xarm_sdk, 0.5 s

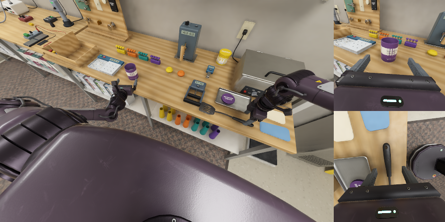R 549 -268 64, 0 0 -100, -100 1 0, 71. L 495 492 81, 90 39 -19, 39 -92 0, 110. Camera 115 28 632, 44 20 -87, 41 -91 0
right.set_servo_cartesian([549.0, -268.1, 64.3, 179.9, -0.2, -90.7])
right.set_gripper_position(548)
left.set_servo_cartesian([495.2, 492.0, 80.9, 179.4, -79.1, 23.7])
left.set_gripper_position(848)

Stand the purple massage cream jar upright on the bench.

right.set_servo_cartesian([524.1, -268.0, 144.5, 179.9, -0.2, -90.7])
right.set_gripper_position(849)
left.set_servo_cartesian([494.7, 492.0, 81.1, 179.8, -79.2, 23.5])
